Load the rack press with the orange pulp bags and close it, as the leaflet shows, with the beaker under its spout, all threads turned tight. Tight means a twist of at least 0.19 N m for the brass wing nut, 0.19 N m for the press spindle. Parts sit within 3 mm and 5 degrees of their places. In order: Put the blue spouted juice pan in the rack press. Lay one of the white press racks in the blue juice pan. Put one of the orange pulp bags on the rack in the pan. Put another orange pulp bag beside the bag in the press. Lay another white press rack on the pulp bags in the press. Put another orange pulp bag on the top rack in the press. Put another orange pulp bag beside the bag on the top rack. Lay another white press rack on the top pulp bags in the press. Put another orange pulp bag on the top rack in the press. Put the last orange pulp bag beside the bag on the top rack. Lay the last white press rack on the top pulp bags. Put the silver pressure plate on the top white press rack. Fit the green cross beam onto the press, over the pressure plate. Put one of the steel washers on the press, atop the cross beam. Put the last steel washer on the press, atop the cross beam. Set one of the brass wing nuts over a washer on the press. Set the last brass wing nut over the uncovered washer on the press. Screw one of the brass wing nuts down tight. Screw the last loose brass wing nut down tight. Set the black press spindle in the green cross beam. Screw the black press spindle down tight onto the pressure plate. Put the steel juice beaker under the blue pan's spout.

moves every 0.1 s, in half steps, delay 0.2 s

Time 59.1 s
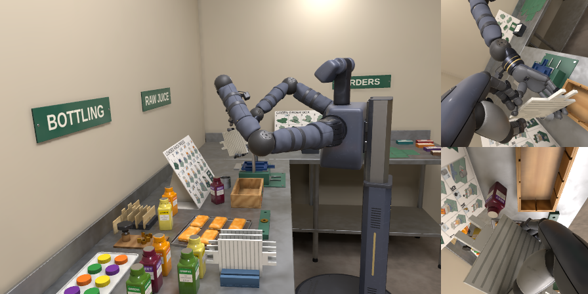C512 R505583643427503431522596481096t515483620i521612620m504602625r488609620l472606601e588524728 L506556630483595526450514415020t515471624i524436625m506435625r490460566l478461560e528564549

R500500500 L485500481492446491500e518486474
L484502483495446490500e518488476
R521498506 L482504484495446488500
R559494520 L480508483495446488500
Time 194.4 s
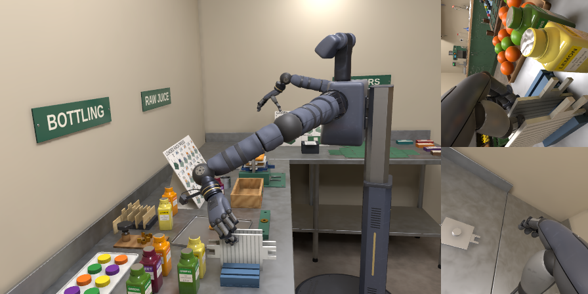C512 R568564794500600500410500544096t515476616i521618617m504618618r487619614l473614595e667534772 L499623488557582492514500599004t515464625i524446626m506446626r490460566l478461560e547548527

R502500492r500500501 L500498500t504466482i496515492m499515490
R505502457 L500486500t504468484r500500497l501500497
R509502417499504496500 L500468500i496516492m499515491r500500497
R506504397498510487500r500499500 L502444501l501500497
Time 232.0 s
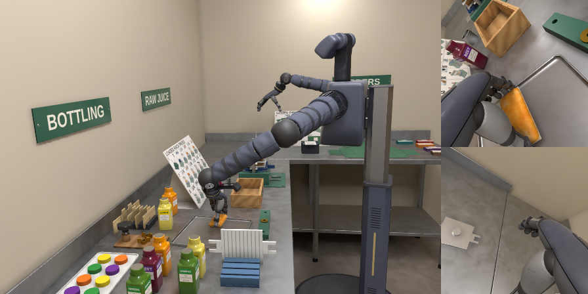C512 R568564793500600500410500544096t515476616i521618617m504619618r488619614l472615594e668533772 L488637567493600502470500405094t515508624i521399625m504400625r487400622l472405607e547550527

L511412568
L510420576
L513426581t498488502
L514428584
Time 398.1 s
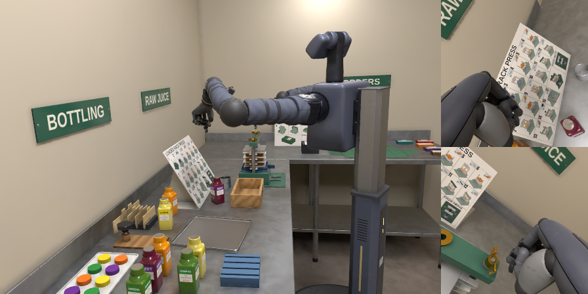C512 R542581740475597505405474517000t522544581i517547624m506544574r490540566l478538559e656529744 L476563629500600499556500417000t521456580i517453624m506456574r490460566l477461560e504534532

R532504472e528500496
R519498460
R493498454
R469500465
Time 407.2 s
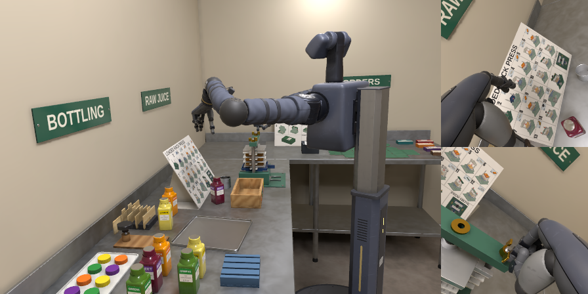C512 R546586737474597504405474518000t521544581i518546623m506544574r490540566l478538559e659531744 L472564626500600500562500422087t515503624i524403626m506400625r490460566l479461560e506535529

R513448519499504496500i499502502 L417526429500456500500t500496500i500504500m500505500
R542450525497510491500i499506503 L419528431499456502500i500503500m500505500
R568456529496516486500i498508504e550482486 L423530430498456501500t500494500i500501500m500499500l500500499
R581462531496518484500i499505502e555488483 L425532429499456502500t500499500m500501500l500499500
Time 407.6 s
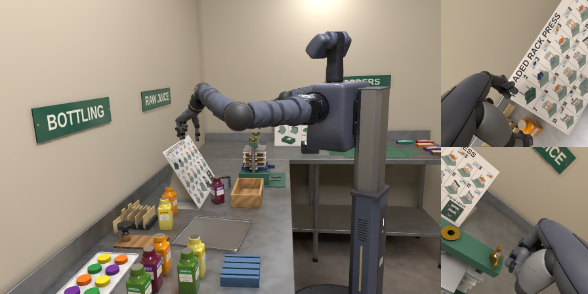C512 R546579739476597505405475518000t521544581i519539621m506544574r490540566l478538559e660528744 L456569612500600500582500442069t515495624i524411626m506411625r490460566l479461560e508537526

R582466531495518482500e553494483 L427534423499456502500i500501500m500501500
R582468531494518479500 L430538422499456502500m500502500
R582466531493520481500 L434540421499456502500l501500500
R583466529493518481500 L439542419499454502500
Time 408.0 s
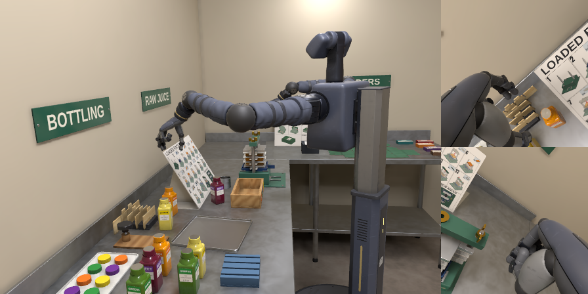C512 R563571746487599504406486531000t521544581i517547624m506544574r490540566l478538559e672526740 L440576597500600500596500472064t515491624i524412626m506412625r490460566l478461560e510538524

R561476521494512486500 L444544416498454501500
R526488510498506493500 L449546413498456501500
Re498498499 L451550414500458500500e494498506
L450556416500458500500
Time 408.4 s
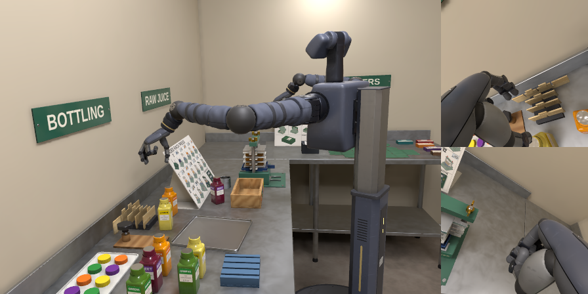C512 R579564751499600500409499542000t521544581i517548625m506544574r490540566l478538559e681528737 L426585579500600499600500505064t515492624i524413625m506413625r490460566l479461560e509539525

L452558418499470502500
L457564422
L458568426
L456574432
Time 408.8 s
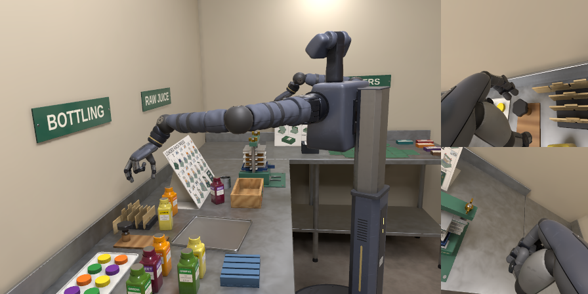C512 R579564752500600500410500543000t521544581i517548625m506544574r490540566l478538559e681527737 L414598559500600499594500534064t515492624i524413625m506413625r490460566l479461560e507540527

L454580440
L454584446
L469560463
L488526486
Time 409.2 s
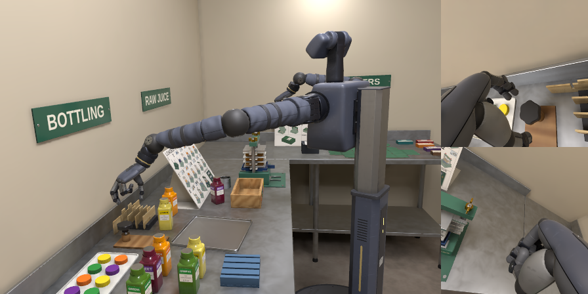C512 R580564751500600500410500543000t521544581i517548625m506544574r490540566l478538559e681527737 L405615544500600499594500534064t515492624i524413626m506413625r490460566l479461560e502546535

hold
hold
hold
hold
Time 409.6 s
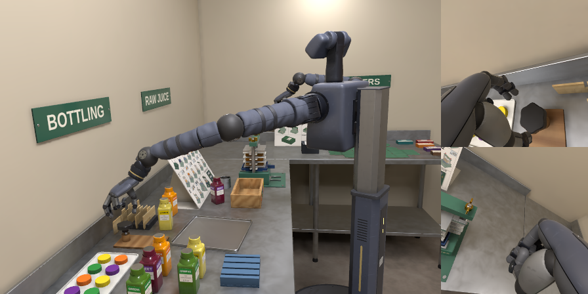C512 R579564751500600500410500543000t521544581i517548625m506544574r490540566l478538559e681527737 L402620541500600499594501534064t515492624i524413626m506413625r490460566l479461560e501547537

hold
R498500499 L499502502
hold
L499500502
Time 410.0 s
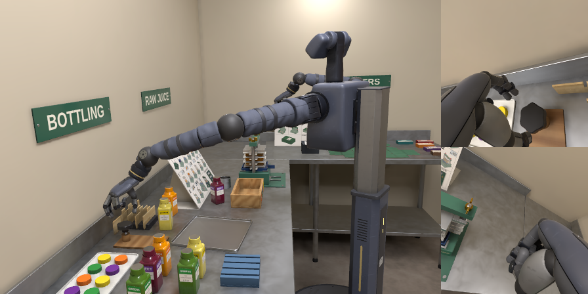C512 R579564751500600500410500543000t521544581i517548625m506544574r490540566l478538559e681527737 L402620541500600499594501534064t515492624i524413626m506413625r490460566l479461560e501548537

hold
hold
L500528500
L500554500502498499500
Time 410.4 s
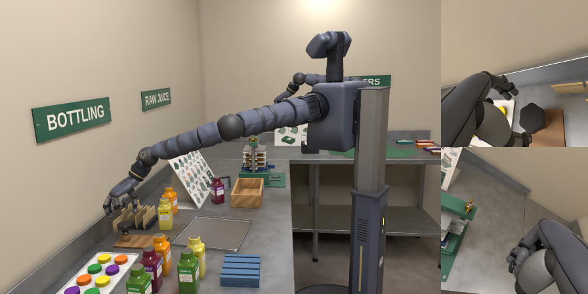C512 R579564751500600500410500543000t521544581i517548625m506544574r490540566l478538559e681527737 L402620541500600499594501534064t515492624i524413626m506413625r490460566l479461560e501548538

L500558500
L500546500
L500526500
hold
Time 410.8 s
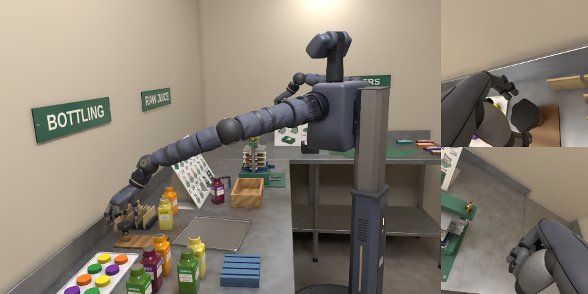C512 R579564751500600500410500543000t521544581i517548625m506544574r490540566l478538559e681527737 L402630541500600500594500534064t515492624i524413626m506413625r490460566l479461560e499553543

hold
Lt500496500i500504500m500504500
Lt500495500m500505500
Li500504500m500505500
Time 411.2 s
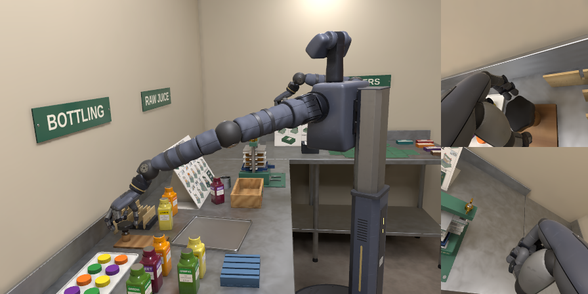C512 R579564751500600500410500543000t521544581i517548625m506544574r490540566l478538559e681527737 L402632541500600500594500534064t515492624i524413626m506413625r490460566l479461560e499554543

L500500500t500496500i500505500m500505500
Lt499496500i500505500m500505500
Lt500501500i500505500m500505500
Li500500499m500502500
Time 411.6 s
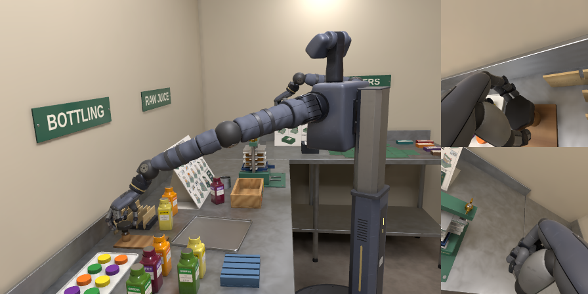C512 R579564751500600500410500543000t521544581i517548625m506544574r490540566l478538559e681527737 L402632541500600500594500534054t515488624i524418626m506419625r490460566l479461560e499554543

Lt501492499i500503499m500502499r500500499l500500499
Lt501482498i500505500m500504499r500500497l500500497
Lt501477496i499509499m500508498
Lt501480497i499511499m500509498r500500497
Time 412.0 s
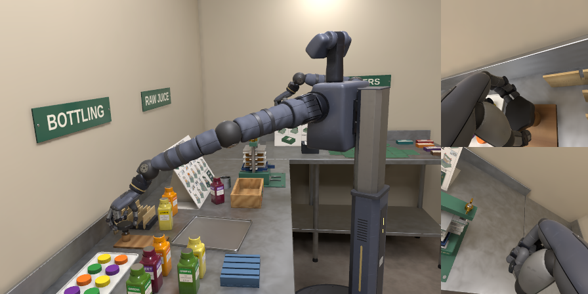C512 R579564751500600500410500543000t521544581i517548625m506544574r490540566l478538559e681527737 L402632541500600500594500534052t515488624i524421625m506422625r490460566l479461559e499554543

Lt501480497i499513499m500511498r500500497l501499498
Ll501499498
Lr500500497l501499498
Li499512498r500499497l500500498
